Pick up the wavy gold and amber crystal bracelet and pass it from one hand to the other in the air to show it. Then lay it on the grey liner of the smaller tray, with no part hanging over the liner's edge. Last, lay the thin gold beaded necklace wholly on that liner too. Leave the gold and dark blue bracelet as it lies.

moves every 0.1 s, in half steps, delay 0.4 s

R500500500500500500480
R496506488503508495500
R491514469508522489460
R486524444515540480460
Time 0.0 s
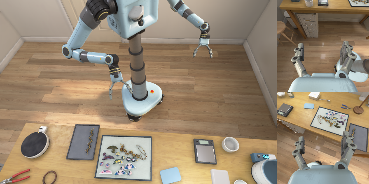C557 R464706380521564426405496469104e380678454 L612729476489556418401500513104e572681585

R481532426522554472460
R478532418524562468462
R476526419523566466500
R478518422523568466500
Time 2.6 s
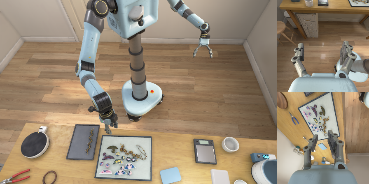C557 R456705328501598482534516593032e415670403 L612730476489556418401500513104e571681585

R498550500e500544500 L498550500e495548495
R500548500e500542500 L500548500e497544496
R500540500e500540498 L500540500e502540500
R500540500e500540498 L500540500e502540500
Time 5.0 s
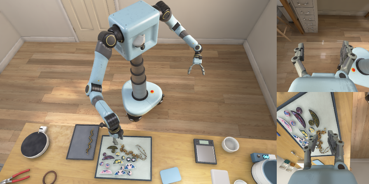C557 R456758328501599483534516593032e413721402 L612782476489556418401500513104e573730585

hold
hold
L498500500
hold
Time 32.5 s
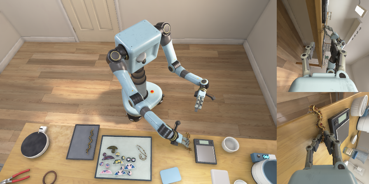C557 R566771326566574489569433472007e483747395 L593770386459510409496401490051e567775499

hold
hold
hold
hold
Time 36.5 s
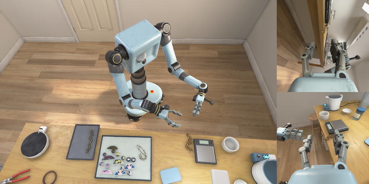C557 R553741354589534470468499405065e460774414 L587774375457517411492401485051e564771490

L481510466508500497500
L492504485
L499500496
hold
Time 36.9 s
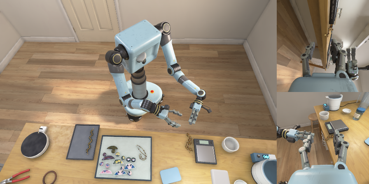C557 R553741354589534469468499405065e460774414 L578778361457525414488403477051e562763479

hold
L494498485511500494500
L489498467521500489500
L485496456519500489500
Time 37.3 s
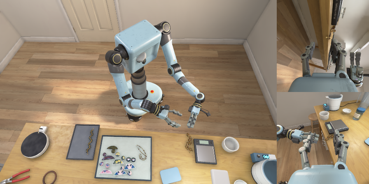C557 R553741354589534470468499405065e460774414 L576779357457529415487404474051e562759475

L483502456515500494500
L484502460
L485504468
L491510481502498498500
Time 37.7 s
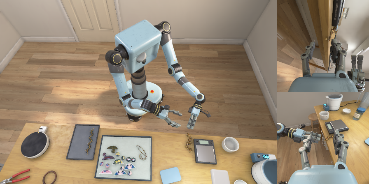C557 R553741354589534470468499405065e460774414 L575779353458537417483407467051e562755471

L497514494
L501510506
L502506516500500500500
L503506520
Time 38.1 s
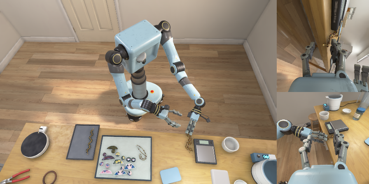C557 R553741354589534470468499405065e460774414 L571780344459543420481410461051e565741463

L503504520
L507496517496500503500
L511488517491500505500
L516484514481502509500
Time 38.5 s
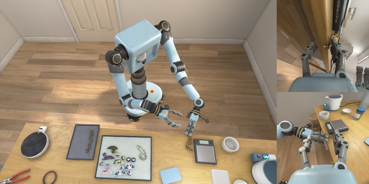C557 R553741354589534470468499405065e460774414 L571781345460544420480410461052e564742463

L522486511473502512500
L523490507474500514500
L519492505477500511500
L511494504487500506500
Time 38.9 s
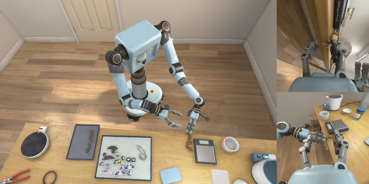C557 R553741354589534470468499405065e460774414 L572780348459540418482408464051e563749467

hold
hold
hold
L487500496496498503500
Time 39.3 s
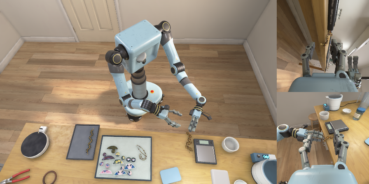C557 R553741354589534470468499405065e460774414 L577778350456521413490402481051e567750469

L476498489494496503500
L474498486
L479496483498498500500
L485498482498500500500
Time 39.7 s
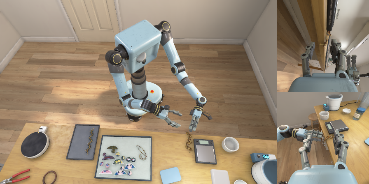C557 R553741354589534470468499405065e460774414 L577778350456519412491402483051e567750469

L491498483498500500480
L497496490
L498496498500500500465
L500496500
